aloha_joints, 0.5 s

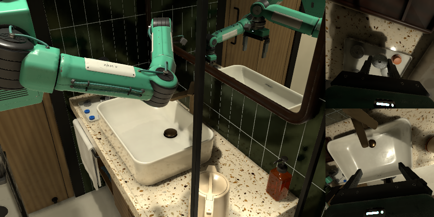R joints 69 8 -70 81 -114 102 -113, 607 46 1178, 0 0 -100, 0 -100 0, 110. L joints 2 38 -4 82 37 -83 10, 468 515 868, 0 1 -100, 19 -98 -1, 44. Torso joints 898. Base. Camera 138 -1040 1746, 33 78 -52, 91 -41 -3
[0.027, 0.656, -0.078, 1.439, 0.653, -1.443, 0.176, 0.40, 1.200, 0.133, -1.227, 1.413, -1.991, 1.781, -1.970, 1.00, 0.898, 0.000, 0.000, 0.000]

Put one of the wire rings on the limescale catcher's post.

[-0.129, 0.657, 0.001, 1.755, 0.642, -1.591, 0.365, 0.37, 1.199, 0.133, -1.228, 1.412, -1.991, 1.780, -1.971, 1.00, 0.898, 0.000, 0.000, 0.000]
